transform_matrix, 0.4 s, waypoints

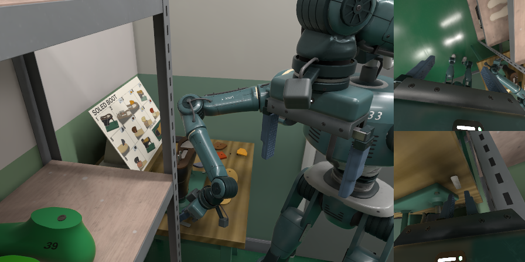R 422 -313 44, 26 -61 -75, 92 39 1, 24. L 531 115 498, 0 0 -100, 0 -100 0, 110. Base. Camera 867 277 730, -58 -68 -45, -75 66 -1
right matrix: -0.286 0.921 0.264 0.422 0.689 0.389 -0.612 -0.313 -0.666 0.007 -0.746 0.044; gripper: 0.024
left matrix: 1.000 0.000 0.001 0.531 0.000 -1.000 -0.001 0.115 0.001 0.001 -1.000 0.498; gripper: 0.110
base: 0.000 0.000 0.000

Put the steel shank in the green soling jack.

right matrix: -0.287 0.921 0.264 0.417 0.689 0.390 -0.611 -0.302 -0.666 0.007 -0.746 0.035
left matrix: 1.000 0.000 0.001 0.531 0.000 -1.000 0.000 0.115 0.001 0.000 -1.000 0.498
